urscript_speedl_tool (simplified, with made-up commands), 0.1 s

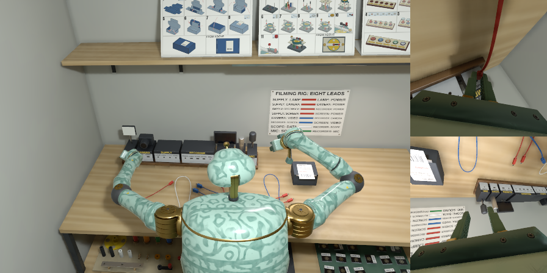R 293 993 1331, -20 72 67, -95 1 -30, 40. L -487 1197 1544, -38 59 71, -79 -61 9, 11. Base. Camera 1262, -3 57 82, 100 4 0

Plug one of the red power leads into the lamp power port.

right: speedl(in_tool([0.000, 0.000, 0.000, 0.00, 0.00, 0.00]), a=5)
right: rq_move(162)
left: speedl(in_tool([-0.034, -0.005, 0.027, 0.01, 0.00, 0.03]), a=5)
left: rq_move(255)
set_base([0.000, 0.000, 0.00])
